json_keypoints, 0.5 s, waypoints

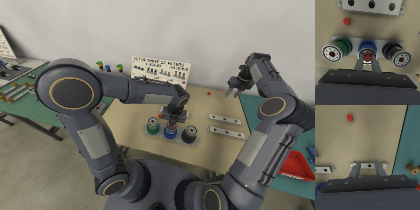R 623 -311 152, 0 0 -100, 9 -100 0, 41. L 344 16 112, 0 0 -100, 0 -100 0, 22. Base. Camera 47 19 622, 62 16 -77, 25 -97 0
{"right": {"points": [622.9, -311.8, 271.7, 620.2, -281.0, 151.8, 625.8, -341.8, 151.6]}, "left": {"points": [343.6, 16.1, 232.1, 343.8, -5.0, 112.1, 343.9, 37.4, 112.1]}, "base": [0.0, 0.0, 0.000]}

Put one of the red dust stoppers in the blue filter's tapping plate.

{"right": {"points": [623.7, -312.0, 271.4, 620.3, -281.3, 151.4, 626.2, -342.0, 151.3]}, "left": {"points": [344.0, 16.0, 232.1, 343.9, -12.0, 112.1, 343.8, 44.4, 112.1]}, "base": [0.1, 0.1, 0.000]}
